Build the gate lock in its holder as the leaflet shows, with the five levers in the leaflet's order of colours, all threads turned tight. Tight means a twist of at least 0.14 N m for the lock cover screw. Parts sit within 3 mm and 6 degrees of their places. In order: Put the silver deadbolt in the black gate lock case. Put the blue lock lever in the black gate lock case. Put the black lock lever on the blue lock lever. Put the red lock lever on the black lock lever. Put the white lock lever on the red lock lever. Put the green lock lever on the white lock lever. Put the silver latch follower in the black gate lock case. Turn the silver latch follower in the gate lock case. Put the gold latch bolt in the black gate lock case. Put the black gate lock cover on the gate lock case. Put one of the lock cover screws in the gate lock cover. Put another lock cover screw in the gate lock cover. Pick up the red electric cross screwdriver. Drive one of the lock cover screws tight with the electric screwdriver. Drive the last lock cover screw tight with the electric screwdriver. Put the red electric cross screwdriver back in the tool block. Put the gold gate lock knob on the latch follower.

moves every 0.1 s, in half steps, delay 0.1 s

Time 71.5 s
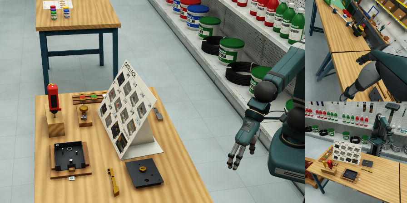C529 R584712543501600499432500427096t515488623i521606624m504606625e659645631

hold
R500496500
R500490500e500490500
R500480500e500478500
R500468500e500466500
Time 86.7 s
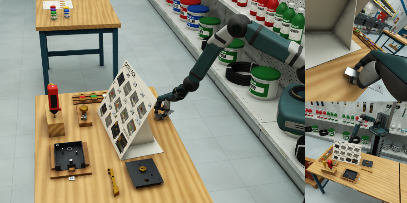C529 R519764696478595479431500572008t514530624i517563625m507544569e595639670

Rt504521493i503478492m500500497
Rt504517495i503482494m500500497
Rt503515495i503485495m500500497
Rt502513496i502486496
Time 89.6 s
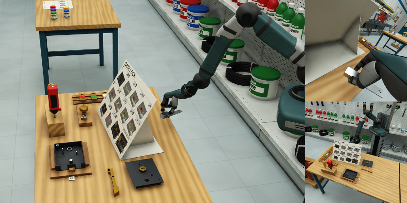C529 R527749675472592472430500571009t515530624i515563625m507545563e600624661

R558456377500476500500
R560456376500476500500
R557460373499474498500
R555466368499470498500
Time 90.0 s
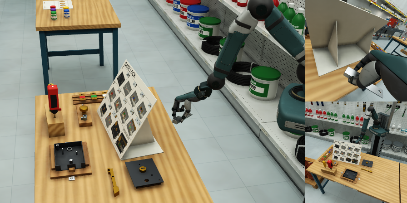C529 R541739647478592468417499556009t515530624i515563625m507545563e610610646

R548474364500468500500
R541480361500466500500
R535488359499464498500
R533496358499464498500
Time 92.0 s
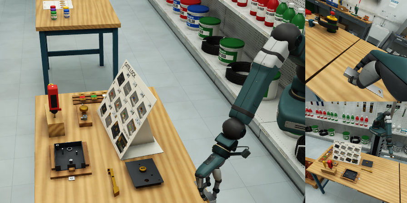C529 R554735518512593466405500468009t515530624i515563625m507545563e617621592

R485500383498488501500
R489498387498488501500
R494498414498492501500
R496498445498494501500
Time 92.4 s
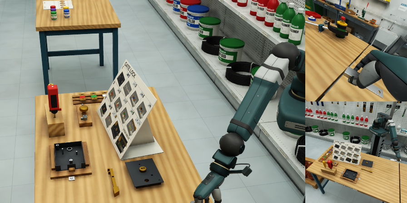C529 R552735494514593467409500460009t515530624i515563625m507545563e616634581

R498498475
hold
hold
hold
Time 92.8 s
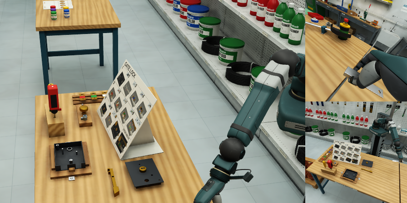C529 R551735489515593467409500458009t515530624i515563625m507545563e616640578

R500498500
hold
B507500495
B519500487
R495500504500500500500 B532499477
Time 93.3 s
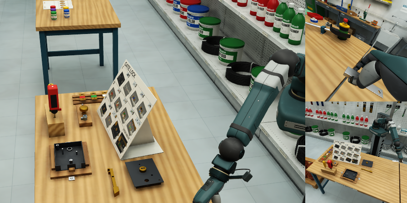C529 R549735490514593467409499459009t515530624i515563625m507545563e615640579

R492500506 B543499468
R497498503 B553498463
B560498459
R497498503 B564497455
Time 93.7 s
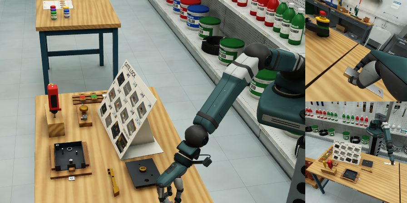C529 R518735512511593466405499468009t515530624i515563625m507545563e595640592

B564497455
B562497457
B557498462
B549498467
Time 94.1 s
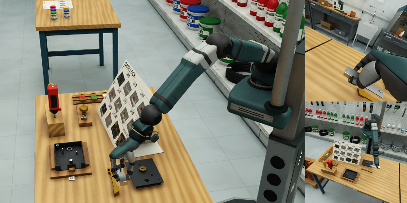C529 R478735547506593464402499481009t515530624i515563625m507545563e566640616

B538499473
B526499482
R505496496 B513500492
B508500499
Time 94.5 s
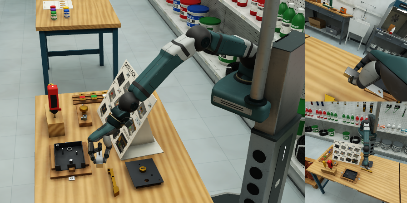C529 R459735568504593464401499488009t515530624i515563625m507545563e549640632

B514500502
R500498504 B527500505
B540500508
B551500510
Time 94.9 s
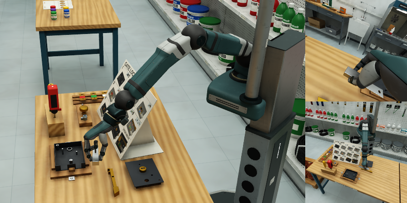C529 R454735571504593464401499487009t515530624i515563625m507545563e544640636

B559500512
B563501513
B564501514
B562501512
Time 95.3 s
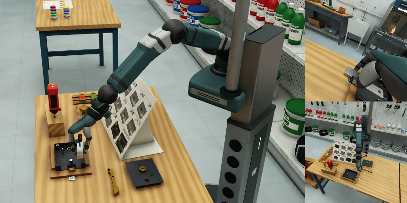C529 R438735581505593464401499483009t515530624i515563625m507545563e527640649

B557500510
B549500508
B539500508
B527500507
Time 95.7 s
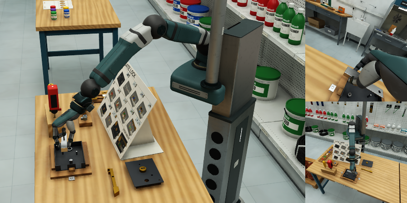C529 R422735591506593464402499481009t515530624i515563625m507545563e508640661

B513500503
hold
hold
hold
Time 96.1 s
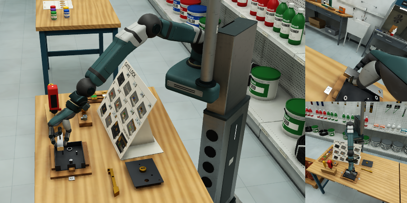C529 R420735591507593465402499480009t515530624i515563625m507545563e503640664

hold
hold
hold
hold
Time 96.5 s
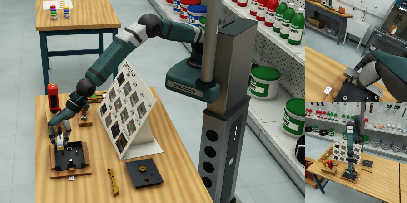C529 R420735592507593464402499480009t515530624i515563625m507545563e503640664

R502508499
R504516498
R504518498
R502514499
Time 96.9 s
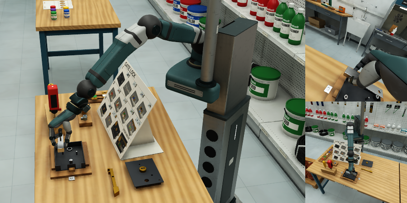C529 R420737592507593464402500480009t515530624i515563625m507545563e503641664

hold
hold
hold
hold
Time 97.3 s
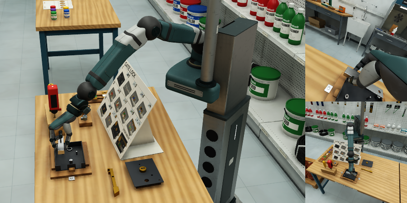C529 R420739591507593464402499480009t515530624i515563625m507545563e502642664

R503512501499500503500
R504526500498500505500
R507540501496500506500
R506544504495500509500
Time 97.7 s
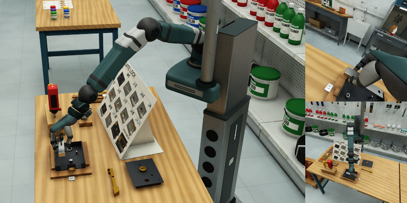C529 R421743591505593463402497479009t515530624i515563625m507545563e502643663

R505538502495500509500
R503526503
R501514502
R501508502500500500500
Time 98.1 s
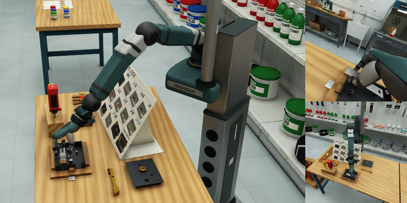C529 R421750592501592460402492479009t515530624i515563625m507545563e501647662

R500502500
R500502500t503530488i506469486
R501504502
R501506502
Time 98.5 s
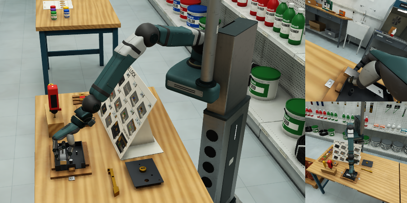C529 R421752591501592460402492479009t515530624i515563625m507545563e501649662

R501504502
hold
hold
R500500500503500497500
R499504498507498495500
